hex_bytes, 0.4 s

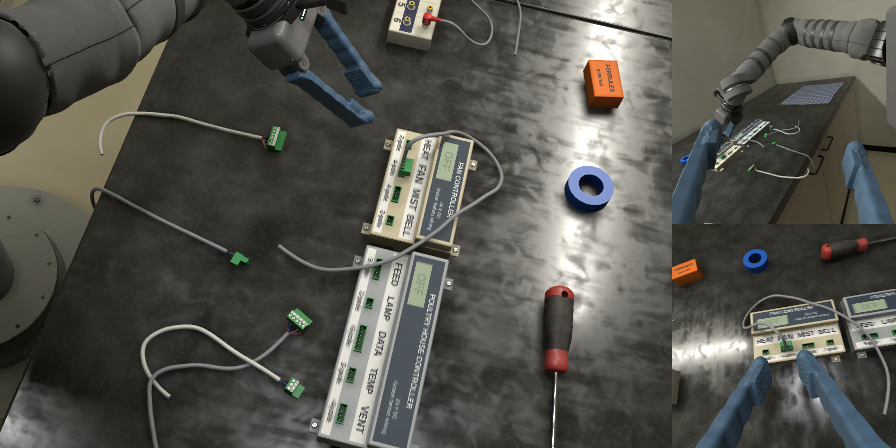R 80 854 633, 63 76 -15, -23 0 -97, 28. L -322 670 998, 28 7 -96, -89 38 -24, 124. Camera 1858, 5 87 48, 100 -6 0

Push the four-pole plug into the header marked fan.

done
